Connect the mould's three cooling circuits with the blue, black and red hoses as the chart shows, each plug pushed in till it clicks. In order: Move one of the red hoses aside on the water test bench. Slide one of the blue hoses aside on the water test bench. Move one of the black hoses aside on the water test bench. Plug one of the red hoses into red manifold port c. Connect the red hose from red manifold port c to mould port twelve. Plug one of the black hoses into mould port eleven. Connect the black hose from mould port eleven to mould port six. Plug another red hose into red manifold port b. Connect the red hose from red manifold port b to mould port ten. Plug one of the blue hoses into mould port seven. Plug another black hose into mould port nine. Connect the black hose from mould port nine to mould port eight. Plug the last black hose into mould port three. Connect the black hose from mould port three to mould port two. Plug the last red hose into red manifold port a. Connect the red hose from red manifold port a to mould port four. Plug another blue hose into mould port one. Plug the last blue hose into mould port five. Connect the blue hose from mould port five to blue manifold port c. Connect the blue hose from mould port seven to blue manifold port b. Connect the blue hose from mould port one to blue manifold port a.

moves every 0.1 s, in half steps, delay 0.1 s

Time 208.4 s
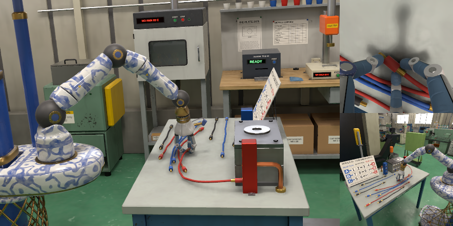C515 R507670718508597524470525408025t500468647i513507647m488506647e441558688

R499504499506500500500t500509497i496498497m505497497
R499504499507500499500t500512496i491496494m509495494
R497504497511500498500i491495495
R496502496516500496500
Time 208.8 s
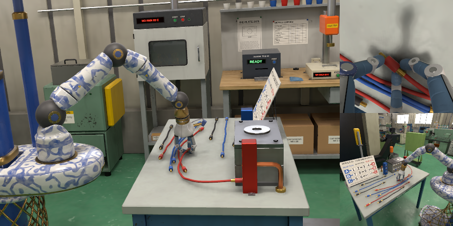C515 R507670718510595529471531410022t500470647i513507645m490506645e442557685

R496500496521500494500m507494496
R497500497527500491500t500509497
R497500494532500490500
R497500494533498491500
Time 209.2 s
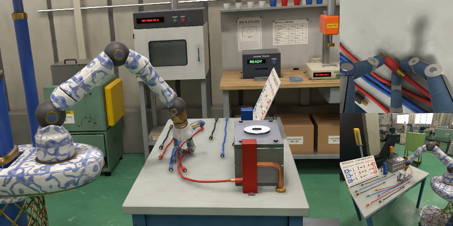C515 R507670717516587546473549417022t500470647i513507645m489506645e446555670

R497500494534498490500
R496500496536500489500
R497500494536500489500i491495496m509495495
R499498496536500489500t500504499i491497496
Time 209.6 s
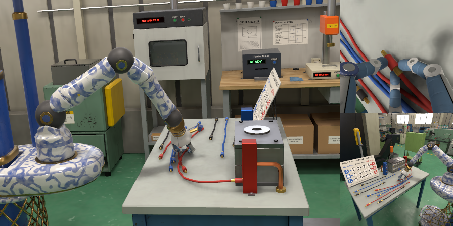C515 R506670717522572566478569431015t500476644i512505644m490503645e452561647

R499498496537500490500t500504499m509498496
R499498496536500489500
R499496496532500490500i491497496m509498496
R499496496526500493500
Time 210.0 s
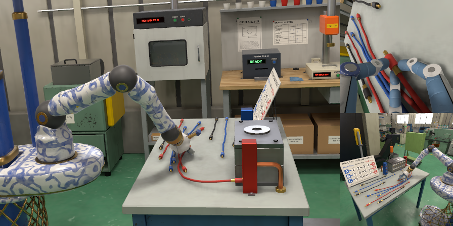C515 R506669716526553581484585450013t500478644i511505644m491502644e454574627

R500496497520500495500
R501498499514500495500
hold
Ri491497496
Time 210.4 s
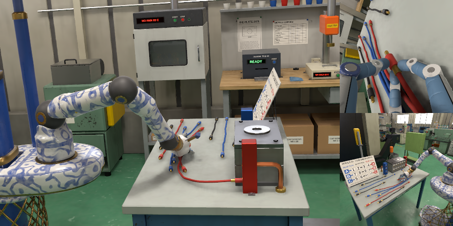C515 R507668716528543586487590459012t500479644i511505644m491502644e454580621

hold
hold
R499498499
R497500500t500507497i486493492m514495492e498514483
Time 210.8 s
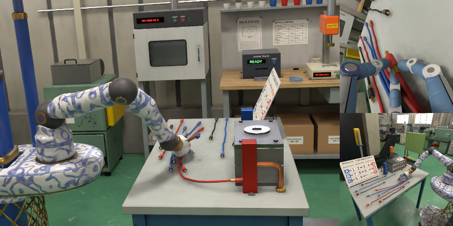C515 R506668716528543586487590459012t500479644i511505645m491502644e454580621

Rt500514494i479489486m521491486e493538460
Ri479489485m521491485e488550449
R500498500e485556448
Rt500510495i482491488m518493488e486548458
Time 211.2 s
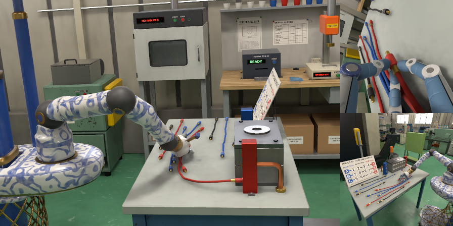C515 R506668716528543586486590459009t500480644i510504644m493501644e452590611

Rt500506497i486493491m514495492e489540470
Re491534478
Re492530483
R500496500t500507497i486493492
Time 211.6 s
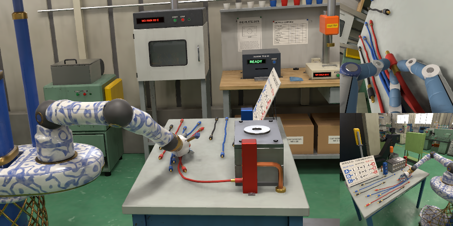C515 R506668716528543586486590459010t500480644i510504644m492501644e450597606

R500494500
R500492500
R500490500i485493491
R500486500
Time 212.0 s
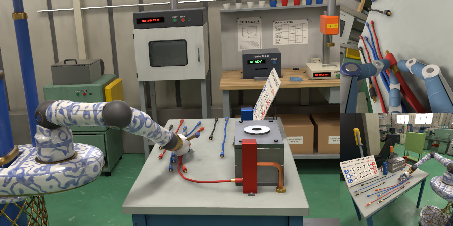C515 R506667716528543586486590459010t500480644i510504645m492501644e449596606

R500482500
R500484497499502501500
R499484493496508501500
R500480489493512504500
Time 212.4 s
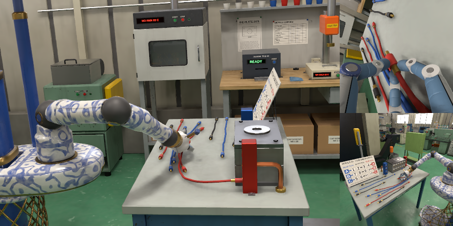C515 R507663715530544584485590458010t500480644i510504645m492501644e448593605

R502476485491516505500
R504468483488520505500i486492491
R502462479484524506500
R504458475483528508500t500509496i484490489m515494491
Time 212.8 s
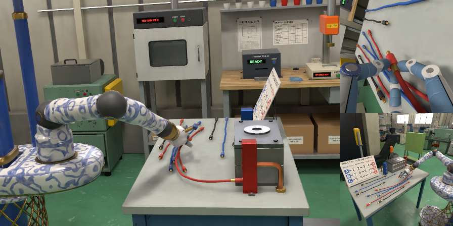C515 R507657711540553575474585454009t500480644i509505644m493501644e445585603

R504456472483528511500t500511495i482489487m517493489
R505458471484530512500t500513494i480488485m519492487e479410525
R505460471484530512500
R506470465484530512500i480488485m518492487
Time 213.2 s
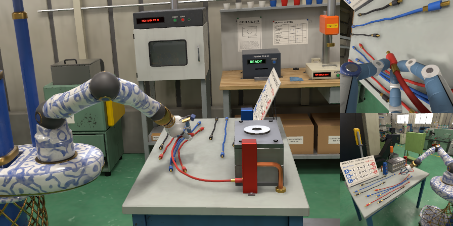C515 R509648704550565558457576452008t500480644i509504644m494501643e440567607

R506482459485530514500
R508492455487530515500
R509496451487530515500
R509496448488532516500
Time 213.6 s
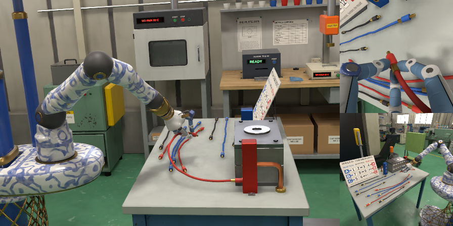C515 R510646693553575539439566457008t500480644i509504644m494501643e435553616

R511498447489532515500e486468526
R512498445492532512500e490484512
R510500442494534511500e491488508
R510498442494536508500i481487485m517492488e493488507
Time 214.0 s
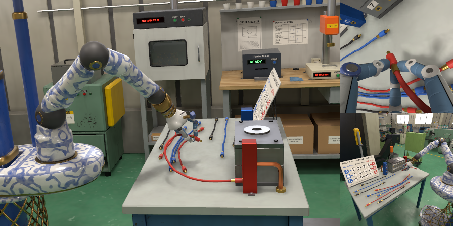C515 R512646681553582522423557471008t500480644i509504644m494501643e432548620

R511498441495536507500
R511500438497536506500
R511500435497536503500
R511500430497534497500
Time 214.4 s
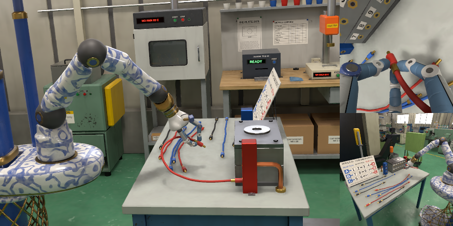C515 R515646667553584506416554492008t500480644i509504644m494501643e431546620

R513500423499532490500
R512500416498526480500e484498482
R512502416497520473500e483510461
R510504423497512467500e487526441
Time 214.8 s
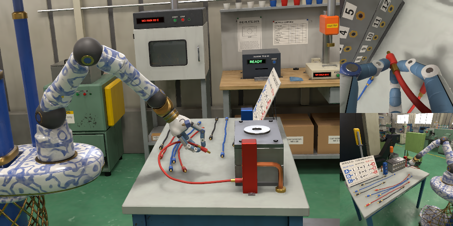C515 R518646648564577493424564508008t500480644i509504644m494501643e427546616

R511506435496504466500e490546427
R515516451494502464500e502570422
R520528465496500463500e514588427
R525540483497500464500t500514493i482486485e527602437
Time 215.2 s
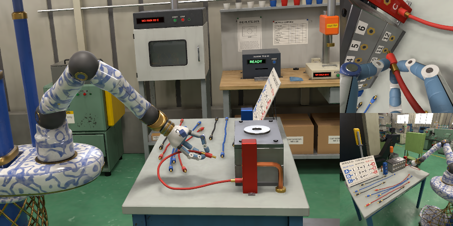C515 R522649636581557489443582507008t500480644i509504644m494501643e428559601

R526550493496500469500
R526552498495500477500
R526550498498500486500
R521542499
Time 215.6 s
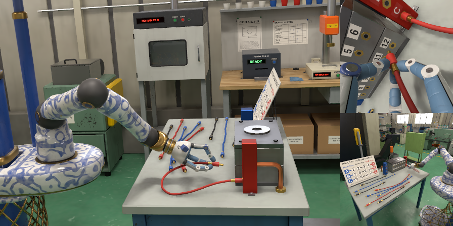C515 R528659635590542488458591506008t500480644i509503644m494501643e435579594

R516530499
R508516500t500511494i485488488m513493491
Rt500508497i489490492m509496495
hold
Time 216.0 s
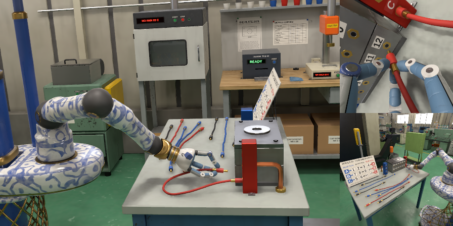C515 R530663635590542488459591506008t500479644i509503644m494500643e437583594

hold
Rt500509496m510496494
R501500499
R504502499500498497500
R509504498500496494500
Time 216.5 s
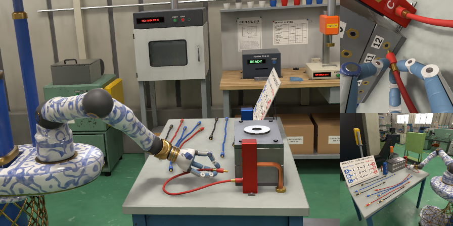C515 R531663635590542488459591506009t500479644i509503644m493500644e437584594

R512504495499494493500
R513506493499494490500
R513506496499496490500
R511504498499496493500t500511495i488489491m511495493
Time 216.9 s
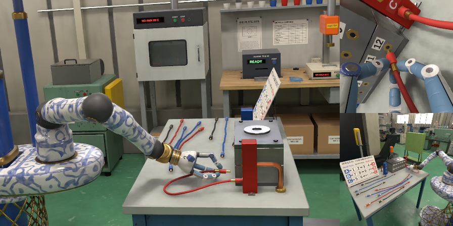C515 R533665634593536491464593504009t500479644i509503644m493500644e436589592

R509504498499496493500t500510496i489490492m509496495
R506502497
R509500498
R511498500
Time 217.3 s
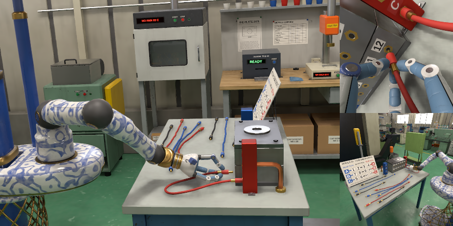C515 R535665633594532493468595502009t500479644i509503644m493500644e436591592

R511500500
R511500498
R511500498
R509498498
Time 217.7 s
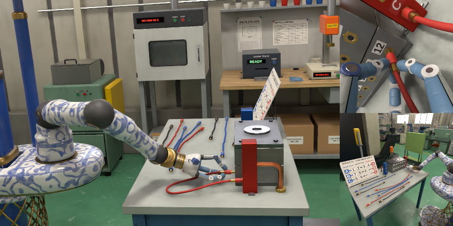C515 R538665633594532493468595502009t500479644i509503644m493501644e437592592

Rt500512494i487488490m511494492
Rt500514493i485486488m513492491
Rt500515492i483485486m516491489
hold
